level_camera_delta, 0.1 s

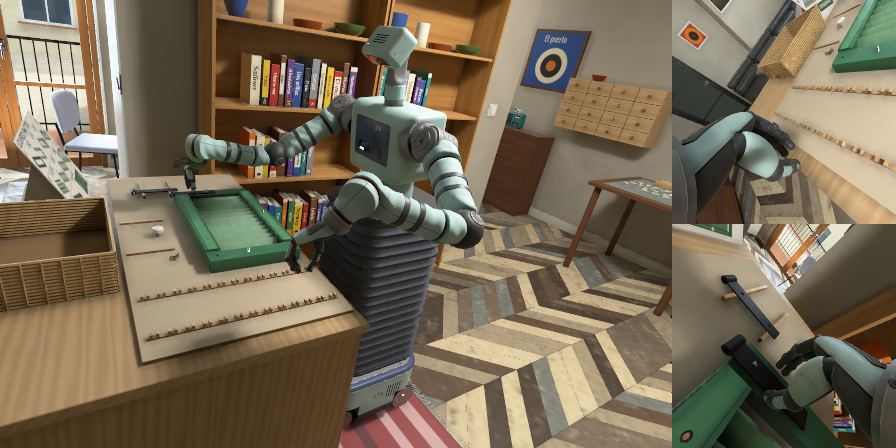R -449 531 1358, 5 100 3, -52 0 85, 31, tips 13 17 104, 19 62 105, 6 60 106. L -10 438 742, 1 100 0, 98 -1 18, 12, tips 12 -27 104, 20 -51 105, 6 -52 105. Base. Camera 600, 5 40 91, 99 -13 0

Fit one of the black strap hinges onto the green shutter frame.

R500480500500500500501t500501500i500499500m500502500 L500500500500500500499t500500500i500500500m500500500
